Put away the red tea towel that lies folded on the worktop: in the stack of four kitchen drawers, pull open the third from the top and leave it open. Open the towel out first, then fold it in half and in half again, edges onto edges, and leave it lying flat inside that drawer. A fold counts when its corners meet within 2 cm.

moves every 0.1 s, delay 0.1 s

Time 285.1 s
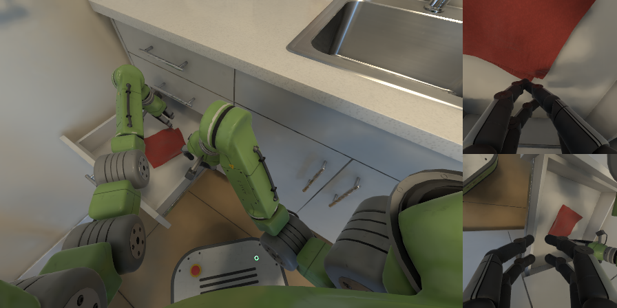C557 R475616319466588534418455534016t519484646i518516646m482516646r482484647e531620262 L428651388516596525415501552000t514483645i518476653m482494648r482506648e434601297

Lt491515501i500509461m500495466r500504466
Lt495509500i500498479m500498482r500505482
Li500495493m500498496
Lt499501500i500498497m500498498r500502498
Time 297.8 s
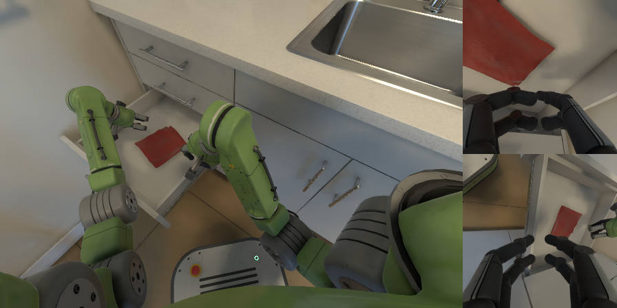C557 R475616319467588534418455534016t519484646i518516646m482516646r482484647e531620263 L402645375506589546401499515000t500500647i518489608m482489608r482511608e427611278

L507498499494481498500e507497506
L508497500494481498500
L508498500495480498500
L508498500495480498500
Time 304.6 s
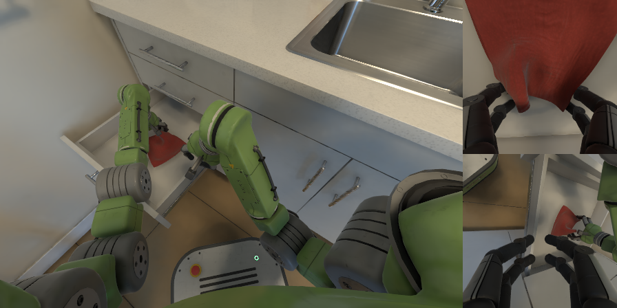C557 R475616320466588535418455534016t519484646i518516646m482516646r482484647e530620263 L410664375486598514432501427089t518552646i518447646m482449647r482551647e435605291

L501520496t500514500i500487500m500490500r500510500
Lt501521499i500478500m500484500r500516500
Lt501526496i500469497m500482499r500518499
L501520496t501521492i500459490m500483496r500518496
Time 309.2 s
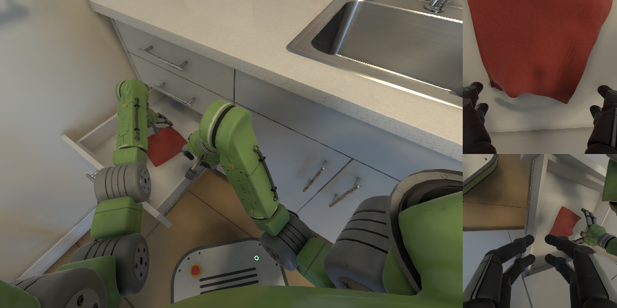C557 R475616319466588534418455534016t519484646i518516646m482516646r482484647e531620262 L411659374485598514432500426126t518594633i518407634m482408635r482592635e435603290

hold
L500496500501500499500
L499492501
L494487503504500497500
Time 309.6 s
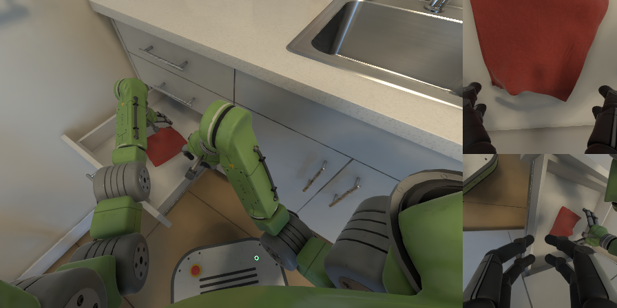C557 R475616319466588534418455534016t519484646i518516646m482516646r482484647e531620262 L411658374486598513432500426126t518595633i518406634m482406634r482594634e435603290

L490485505507501495500
L486485508511502493500
L483485510513502492500
L483488509512502492500
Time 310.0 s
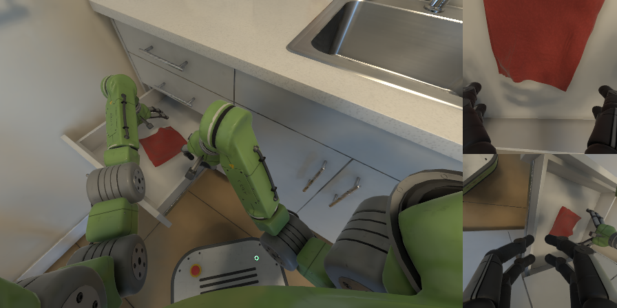C557 R475616319466588534418455534016t519484646i518516646m482516646r482484647e531620262 L408653376491597520432509427126t518595633i518406634m482406634r482594634e432602288

L485489508510501493500
L490492506508501495500
L494494504505501497500
hold
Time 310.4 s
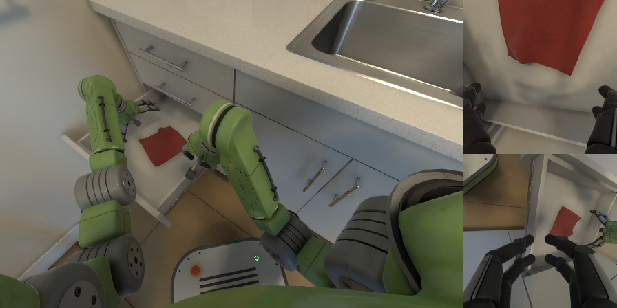C557 R475616319467588534418455534016t519484646i518516646m482516646r482484647e531620262 L401648380502593537432529432126t518595633i518406634m482406634r482594634e427603286

L500498500501500500500
hold
hold
L501501497499500501500
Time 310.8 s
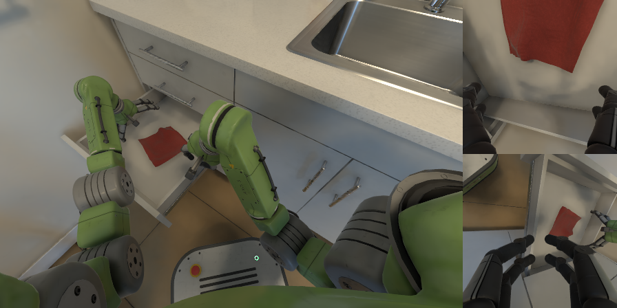C557 R475616319467588534418455534016t519484646i518516646m482516646r482484647e531620262 L401648381503592539432531433126t518595633i518406634m482406634r482594634e426603286

L500503495497500502500
L500506490493499505500
L500508487490498507500
L500511483488498508500
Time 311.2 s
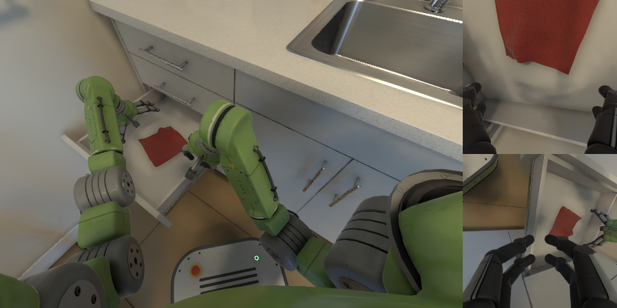C557 R475616319467588534418455534016t519484646i518516646m482516646r482484647e531620262 L400649379500594534432525431126t518595633i518406634m482406634r482594634e427603286

L500512482488499509500
L500513484489499508500
L501512488491499506500
L501511493
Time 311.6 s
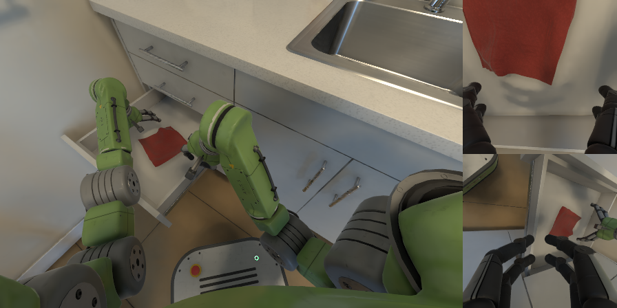C557 R475616319467588535418455534016t519484646i518516646m482516646r482484647e531620262 L400655372489598519432506427126t518595633i518406634m482406634r482594634e430603287

L500512496497500502500
L500513498499500501500
L501512499
L501512499
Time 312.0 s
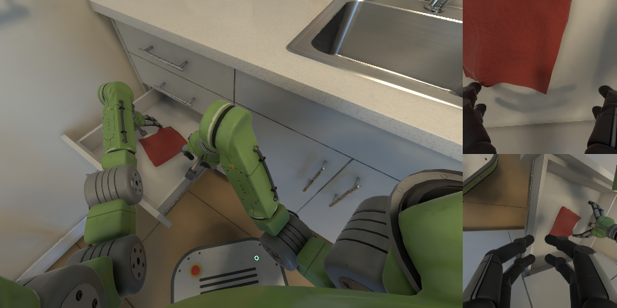C557 R475616319467588535418455534016t519484646i518516646m482516646r482484647e531620262 L400660370485598513432500427126t518595633i518406634m482406634r482594634e431604288

L500509499
L500505500
hold
hold
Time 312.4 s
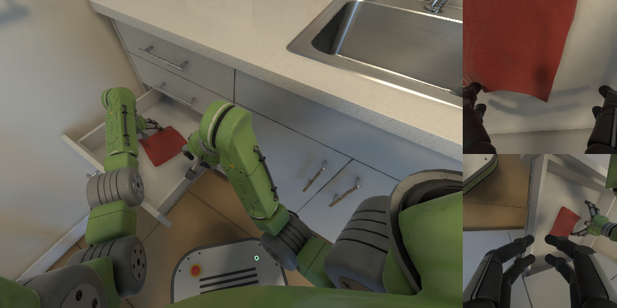C557 R475616319467588534418455534016t519484646i518516646m482516646r482484647e531620262 L400664370486598513432500427126t518595633i518406633m482406634r482594634e431606287

hold
L501494499
L500487499
L500479499
L500474500
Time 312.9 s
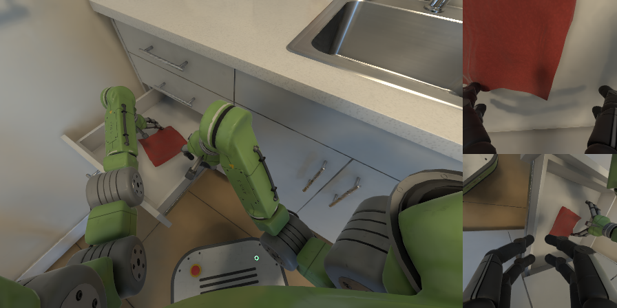C557 R475616319467588534418455534016t519484646i518516646m482516646r482484647e531620262 L400663370486598514432500427126t518595633i518406633m482406634r482594634e431605287

L500472500500502500500
L500473500501505501500
L499481500503510501500
L499489500504514502500t500495504i500503502m500503502r500497503
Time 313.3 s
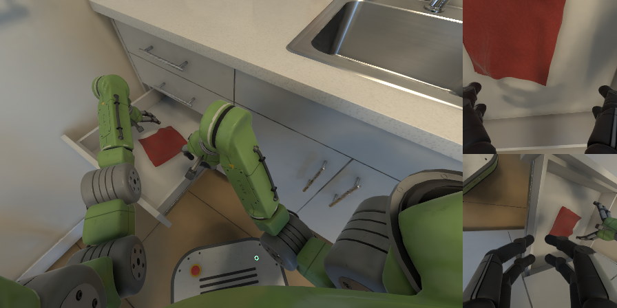C557 R475616319466588534418455534016t519484646i518516646m482516646r482484647e531620262 L400651370485598515429500429126t518595633i518406633m482406634r482594634e431601287

L497495500505517502500t500490508i500509506m500508506r500491507
L497497501505518502500t500486509i500512508m500512508r500488508
L498499501505519502500t500486508i500511507m500511507
L498499500505519502500t500488507i500512508m500513508r500489507
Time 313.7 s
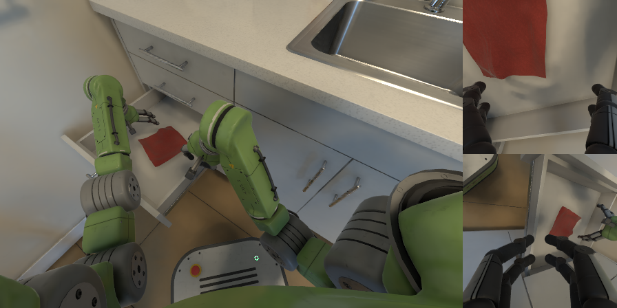C557 R475616319466588534418455534016t519484646i518516646m482516646r482484647e531620262 L399648371487596524415502447126t518585640i518412638m482413638r482587639e430604284

L497499500506519502500i500511506m500512506r500488506
L497498501506518502500t500494502i500511504m500511504r500488504
L498498501506518502500t500494500i500512502m500511502r500487502
L497499501505519502500t500495500i500511501m500512501r500489501
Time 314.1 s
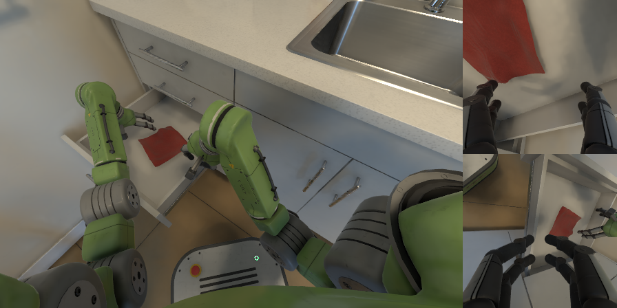C557 R475616319466588534418455534016t519484646i518516646m482516646r482484647e531620263 L398648371493594534404503472126t518573647i518426646m482427646r482573646e429608280

L497499501505519502500t500496500i500512500m500512500r500489500
L497498501506519503500t500495500i500505500m500504500r500496500
L498498501506518502500t500491500i500504500m500504500r500496500
L498499501505518502500t500497501i500506501m500506501r500494501
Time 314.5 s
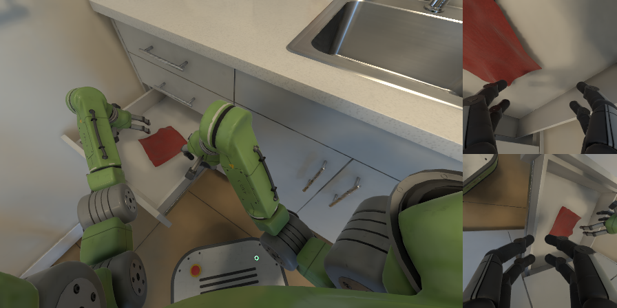C557 R475616319466588534418455534016t519484646i518516646m482516646r482484647e531620263 L397648372499591541400501495112t518567647i518439647m482440647r482561647e427611278

L497498501505519502500t500487503i500526501m500526501r500474501
L497498501506519502500t500499500i500501500m500500499r500499500
L497498501506519502500t500498499i500497499m500496499r500503499
L497498501506518502500i500488499m500487499r500513499
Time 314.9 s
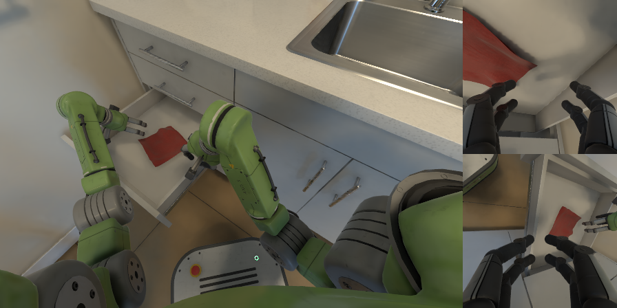C557 R475616319466588534418455534016t519484646i518516646m482516646r482484647e531620263 L396648373510587548403497525085t518556649i518454648m482455648r482545648e424612277

L497498501505518502500t500500499i500494499m500494499r500506499
L497499501505519502500
L497498502505519503500
L497498501506519503500
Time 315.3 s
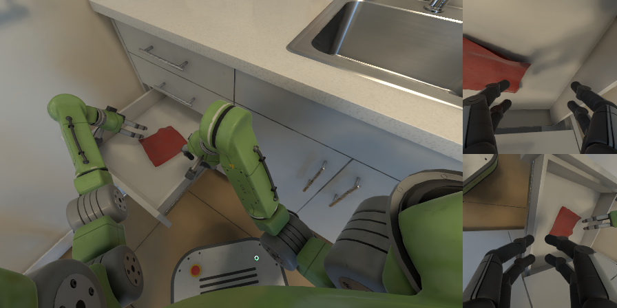C557 R475616319467588535418455534016t519484646i518516646m482516646r482484647e531620263 L395647374520584550413492549099t518558647i518443647m482443647r482557647e420611278

L498498501506518502500
L497499501505518502500
L497498502505519502500
L497498502506519502500
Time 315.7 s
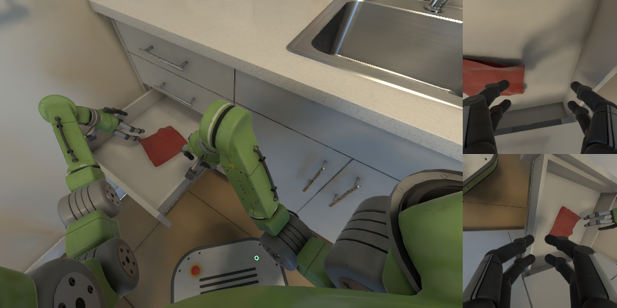C557 R475616319467588535418455534016t519484646i518516646m482516646r482484647e531620263 L394647375531581550429484569099t518558647i518442647m482442647r482558647e416609280

L497497502506518502500
L498497502505518502500
L498497502505519502500
L497498501505518502500
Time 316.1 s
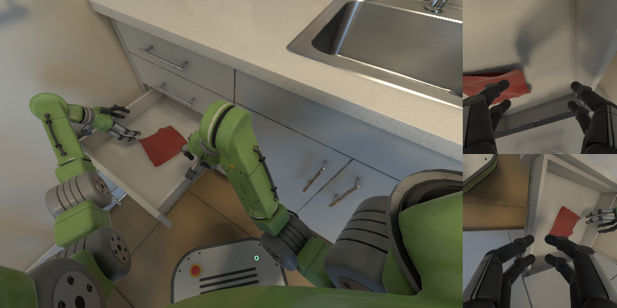C557 R475616319467588535418455534016t519484646i518516646m482516646r482484647e531620262 L393646375540579547448478582099t518558647i518442647m482442647r482558647e411605284

L497498501505516502500
L498498501504514502500
L500498501503510502500
L500499500502506501500
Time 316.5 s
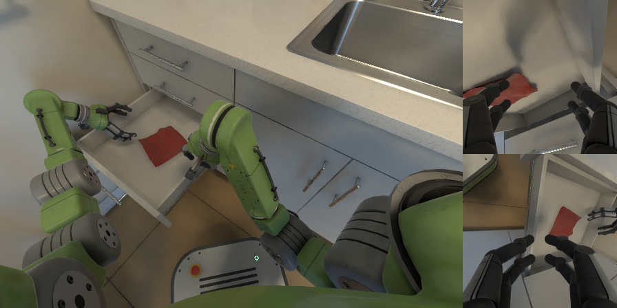C557 R475616319467588535418455534016t519484646i518516646m482516646r482484647e531620262 L392646376550577540472470591099t518558647i518442647m482442647r482558647e406599288

L501499500501503501500
hold
L501499499
hold
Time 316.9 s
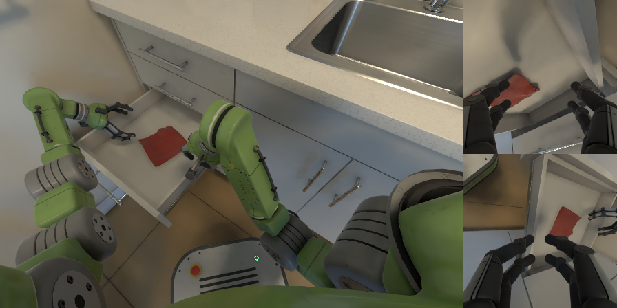C557 R475616319467588535417455534016t519484646i518516646m482516646r482484647e531620262 L391646376551577539478468592099t518558647i518442647m482442647r482558647e405597290

hold
hold
Rt500494500i500506500m500506500r500494500 L501495496500499500500t500505500i500495500m500495500r500505500
Rt500489500i500512500m500512500r500489500 L501489492500498501500t500511500i500489500m500489500r500511500
Rt500484500i500516500m500516500r500484500 L501480484499496501500t500513500i500485500m500486500r500515500
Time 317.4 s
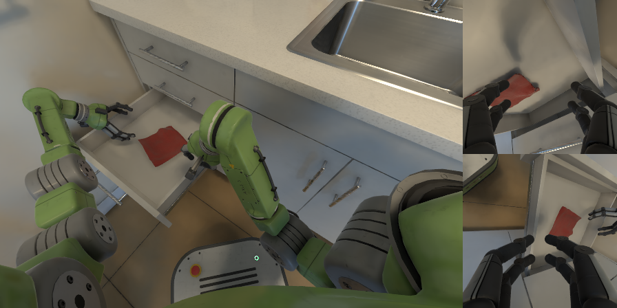C557 R475616319467588534417455534018t519483646i518517646m482517646r482483647e531620262 L391645376551577539478468592101t518559647i518442647m482441647r482558647e405597289

L501471477499495502500
L501463469499494503500t500505500m500495500
Rm500503500 L501458465498493503500
L501456464498492503500
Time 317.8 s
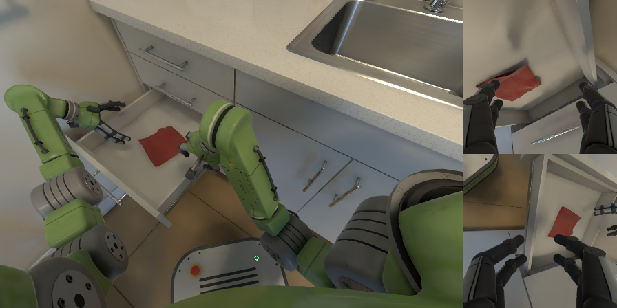C557 R475616319467588534417455534049t519467647i518532647m482532647r482468647e531620262 L391635367546579542472468591126t518572647i518427647m482427646r482573647e409601281

L500456464498492503500
L500460467498493502500
L501465472498494502500
L501476481498496501500
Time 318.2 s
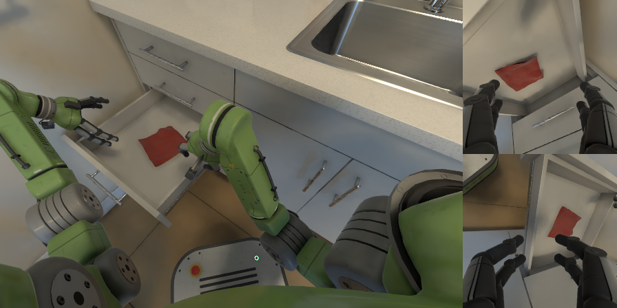C557 R475616319467588534417455534050t519467647i518533646m482532647r482467647e531620263 L391618353537581545463468587126t518573647i518426647m482427647r482573647e413599272

L501484488
L501492494499499500500
hold
hold
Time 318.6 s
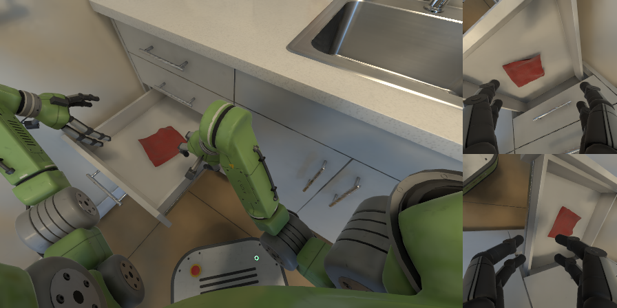C557 R475616319467588534417455534050t519467647i518533646m482532647r482467647e531620263 L391611348534582546460469586126t518573647i518426647m482427647r482573647e415596268

hold
hold
hold
L500499499
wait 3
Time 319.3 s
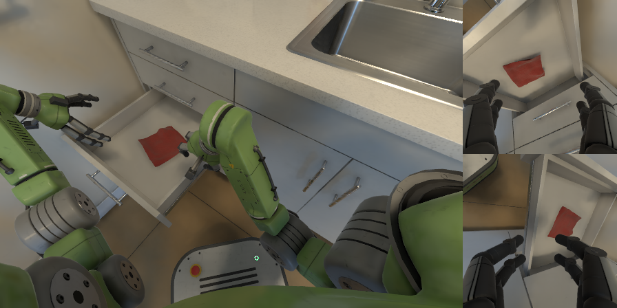C557 R475616319467588535417455534050t519467647i518533646m482532647r482467647e531620263 L391611348534583545460469586126t518573647i518426647m482427647r482573647e415596268

hold
hold
hold
hold
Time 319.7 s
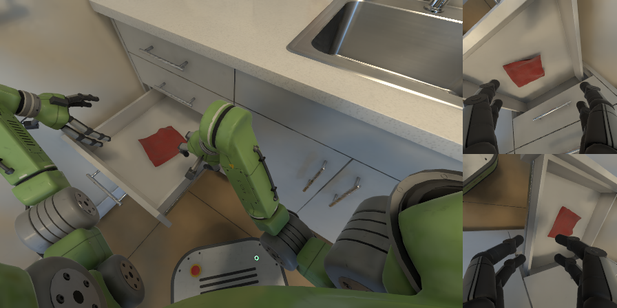C557 R475616319467588535418455534050t519467647i518533646m482532647r482467647e531620263 L391611348534583545460469586126t518573647i518426647m482427647r482573647e415596268

hold
hold
hold
hold
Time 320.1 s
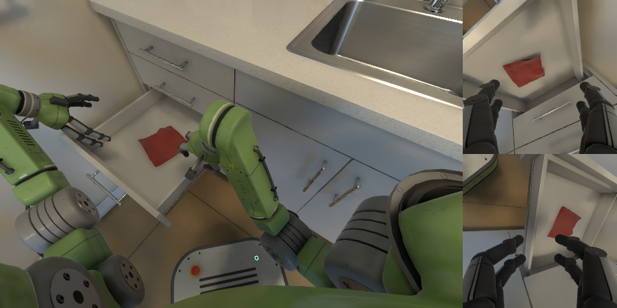C557 R475616319467588535417455534050t519467647i518533646m482532647r482467647e531620263 L391611348534583545460469586126t518573647i518426647m482427647r482573647e415596268

done
